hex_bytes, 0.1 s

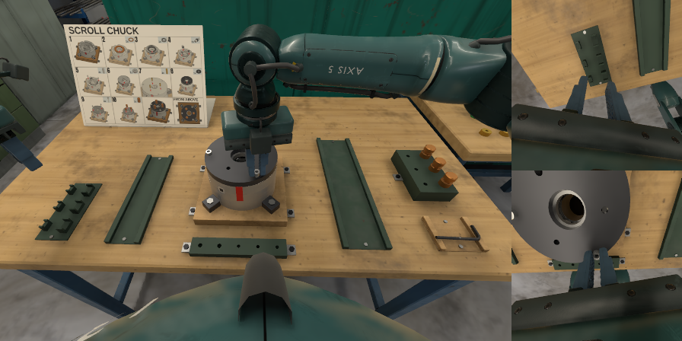R 2 325 309, 0 100 -1, 99 0 17, 10. L -433 304 312, 0 100 1, 86 1 -52, 29. Base. Head 2 47. Camera 1331, 0 73 68, 100 0 0

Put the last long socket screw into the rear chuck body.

7FF7FF8007E781AADAFFF800800800800800800BD1800800800800800
